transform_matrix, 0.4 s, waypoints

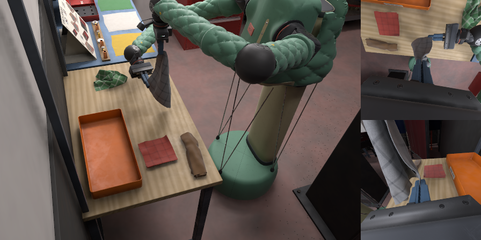R 697 8 1016, -18 94 -28, 97 21 10, 2. L 651 54 1236, 0 0 -100, -11 -99 0, 2. Base. Camera 967 1176 2011, -25 -65 -72, -95 31 5
right matrix: -0.151 0.973 -0.176 0.697 0.258 0.210 0.943 0.008 0.954 0.097 -0.283 1.016; gripper: 0.002
left matrix: 0.994 -0.106 -0.005 0.651 -0.106 -0.994 -0.003 0.054 -0.004 0.004 -1.000 1.236; gripper: 0.002
base: 0.000 0.000 0.000

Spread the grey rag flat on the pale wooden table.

right matrix: -0.341 0.900 -0.272 0.729 0.344 0.389 0.855 0.029 0.875 0.198 -0.442 1.024; gripper: 0.000
left matrix: 0.968 -0.250 -0.005 0.641 -0.250 -0.968 -0.001 0.069 -0.005 0.003 -1.000 1.228; gripper: 0.000
